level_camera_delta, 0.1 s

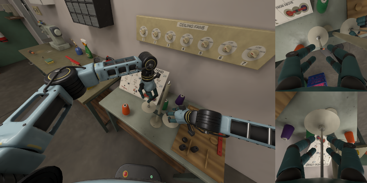R 200 482 268, -21 80 57, -93 1 -36, 28, tips 18 -22 131, 19 22 131, -19 22 131, -19 -22 131. L 61 417 340, 10 99 -7, 63 -11 -77, 29, tips 19 23 131, 19 -22 131, -19 -22 131, -19 22 131. Base. Camera 672, 0 73 68, 100 0 0

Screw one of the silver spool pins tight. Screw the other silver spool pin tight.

R500513499500501501499t500500500i500500500m500500500r500500500 L507498495490443509499t500501500i500500500m500500500r500500500 B500500500
